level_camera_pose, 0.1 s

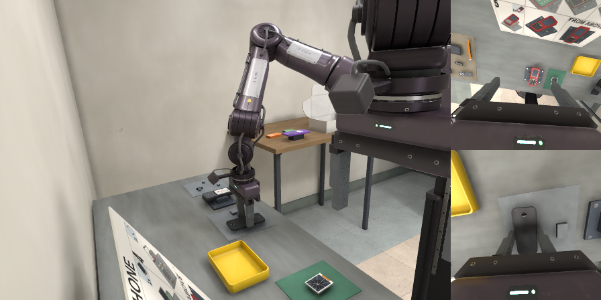R 29 439 743, 1 100 0, -38 0 93, 48. L 164 172 272, 0 100 0, -52 0 85, 110. Base. Camera 466, -2 29 96, 100 7 0
R507610436501600500462500593048 L541543318500600500448500585110 B500500500

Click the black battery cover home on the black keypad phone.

R507609436501600500462500593045
